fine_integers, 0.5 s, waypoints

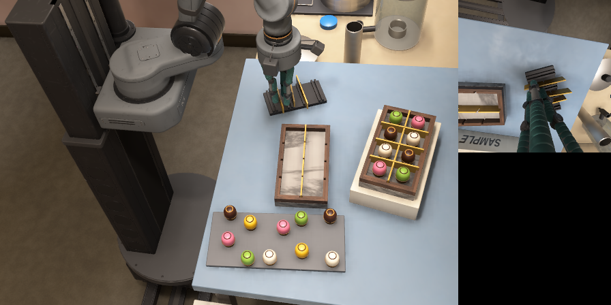R 391 49 895, 0 0 -100, -77 63 0, 18. Base. Camera 571 -888 1947, -21 57 -80, 97 19 -12
39146,4871,89514,13459,-28357,-30,1838,0,0,0

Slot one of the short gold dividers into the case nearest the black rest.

39146,4856,88210,13482,-28364,12,1839,0,-25,0
